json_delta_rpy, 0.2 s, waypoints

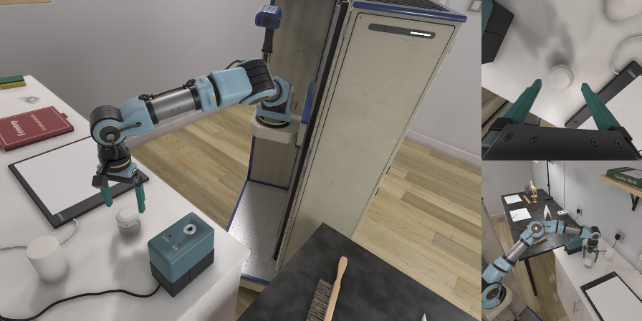R 770 -422 91, 1 0 -100, 10 -99 0, 80. Camera 1217 -33 671, -78 -16 -60, -26 96 9

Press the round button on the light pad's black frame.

{"arm": {"position": {"x": -28.3, "y": -17.6, "z": 11.9}, "rotation": {"roll": -4.5, "pitch": -1.4, "yaw": 1.8}}}
